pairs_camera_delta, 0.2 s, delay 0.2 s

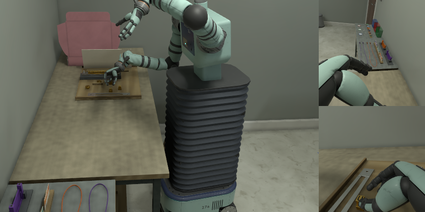R -270 -123 1990, 7 89 -44, -99 3 -11, 10, tips 12 24 104, 13 55 106, 5 37 62. L -161 -307 1461, -79 56 25, -23 -65 72, 81, tips 13 10 103, 18 -89 104, 3 -89 105. Base. Camera 860, 2 -89 -46

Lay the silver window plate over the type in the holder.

R: position x=+2 y=+22 z=-6 rotation rx=+0.1 ry=+0.1 rz=+0.0 grip=-8 thumb thumb_x=+0 thumb_y=+5 thumb_z=+0 index index_x=+0 index_y=-6 index_z=+0 middle middle_x=+0 middle_y=+0 middle_z=+0 | L: position x=+0 y=+0 z=+0 | base forward=+0 left=+0 turn_left=+0.0
